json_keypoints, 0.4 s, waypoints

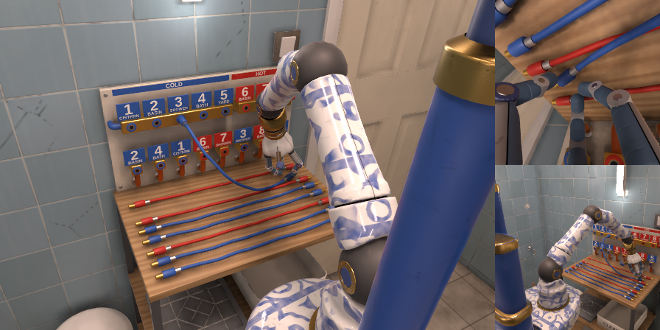R 593 -232 36, 9 -32 -94, 87 48 -8, 22, tips 0 -36 146, 8 5 147, -9 5 147. Base. Camera -172 389 675, 70 -46 -54, -52 -85 4
{"arm": {"points": [582.0, -193.9, 149.0, 574.4, -242.1, 37.4, 610.7, -222.0, 34.0], "thumb": [0.0, -36.3, 146.3], "index": [8.1, 4.7, 147.2], "middle": [-9.3, 5.5, 146.7]}, "base": [0.0, 0.0, 0.000]}

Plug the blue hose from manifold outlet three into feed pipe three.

{"arm": {"points": [579.5, -194.4, 124.9, 581.0, -237.5, 12.5, 598.6, -227.8, 10.8], "thumb": [0.0, -30.2, 147.3], "index": [3.0, 1.7, 146.2], "middle": [-2.9, 1.1, 147.1]}}
